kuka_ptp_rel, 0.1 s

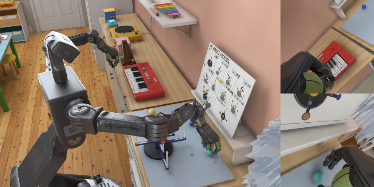R joints 93 47 -108 76 59 -85 108, 574 -419 834, -1 0 -100, 28 -96 0, 42, tips 14 19 124, 23 75 125, 6 76 125, -10 40 66, -21 39 60. L joints 132 86 -109 125 95 -71 16, 390 312 1015, 0 0 -100, -91 42 0, 0, tips 15 -43 124, 24 -51 125, 5 -51 125, -10 -41 61, -22 -40 55. Torso joints 342. Base. Camera -126 -1162 1802, 36 76 -54, 89 -45 -5

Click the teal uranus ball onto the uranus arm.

R: PTP_REL {A1 -0.85, A2 -0.36, A3 0.15, A4 -0.99, A5 -0.15, A6 0.82, A7 0.24}
R: GRIP(42.1)
L: GRIP(0.2)
